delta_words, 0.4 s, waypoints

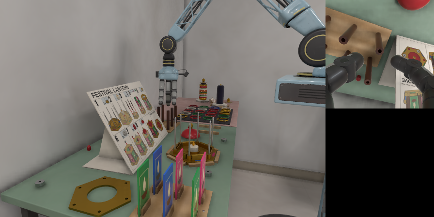R 30 195 1073, 0 100 -4, -7 -4 -100, 39, tips 0 -36 176, 30 121 161, 0 27 178, -30 123 159. Camera 357, 0 21 98, 100 0 0

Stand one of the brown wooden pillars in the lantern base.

R down 18 near 1 cw 1 tipleft 1 close 7t500504500i500504497m500499499r500501499
